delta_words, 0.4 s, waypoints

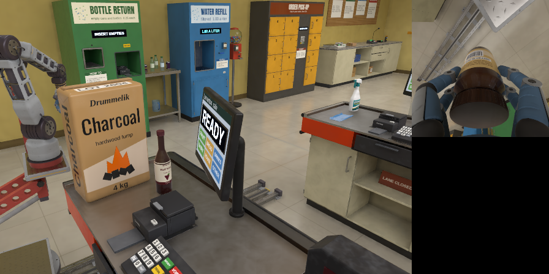R -833 527 1796, 3 98 21, -99 0 13, 63, tips 19 -41 146, 18 38 146, -18 40 146, -18 -42 146. Base. Camera 1628, 0 37 93, 100 1 0

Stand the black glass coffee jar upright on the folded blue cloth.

R up 1 close 15t500524495i502464489m502464490r502538490 B593509500
